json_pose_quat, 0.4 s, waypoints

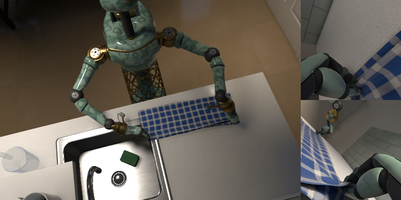R 480 -42 931, 30 54 -79, 39 68 62, 0, tips 9 38 104, 18 38 104, 2 43 108. L 504 405 928, -18 32 -93, -96 -26 10, 0, tips 12 -33 105, 18 -41 105, 3 -38 106. Camera 874 36 2182, -42 -1 -91, 21 97 -11
{"right": {"position": [0.480, -0.042, 0.931], "rotation": [0.082, 0.241, 0.914, 0.317], "gripper": 0.000, "thumb": [0.009, 0.038, 0.104], "index": [0.018, 0.038, 0.104], "middle": [0.002, 0.043, 0.108]}, "left": {"position": [0.504, 0.405, 0.928], "rotation": [0.071, -0.776, 0.602, 0.172], "gripper": 0.000, "thumb": [0.012, -0.033, 0.105], "index": [0.018, -0.041, 0.105], "middle": [0.003, -0.038, 0.106]}}

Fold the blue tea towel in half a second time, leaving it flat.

{"right": {"rotation": [0.082, 0.242, 0.914, 0.316], "thumb": [0.016, 0.066, 0.088], "index": [0.015, 0.021, 0.094], "middle": [0.005, 0.028, 0.099]}, "left": {"position": [0.508, 0.408, 0.928], "rotation": [0.083, -0.799, 0.582, 0.129], "gripper": 0.020, "thumb": [0.012, -0.022, 0.104], "index": [0.017, -0.056, 0.105], "middle": [0.004, -0.056, 0.105]}}
